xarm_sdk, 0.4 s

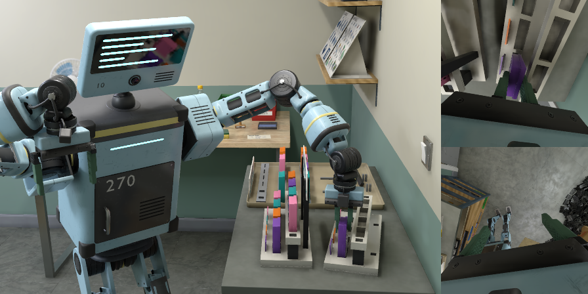R 380 -299 410, 0 -1 -100, 0 -100 1, 110. L 476 500 117, 0 1 -100, 79 62 0, 23. Base. Camera 1551 -665 833, -80 53 -28, 56 82 -3
right.set_servo_cartesian([380.2, -299.3, 410.2, 179.6, 0.1, 0.0])
right.set_gripper_position(850)
left.set_servo_cartesian([476.1, 499.8, 117.0, 179.8, -0.5, 128.3])
left.set_gripper_position(181)
base.move(0.0, 0.0, 0.0)

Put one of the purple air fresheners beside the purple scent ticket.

left.set_servo_cartesian([476.1, 499.9, 107.3, 179.7, -0.4, 128.3])
left.set_gripper_position(0)
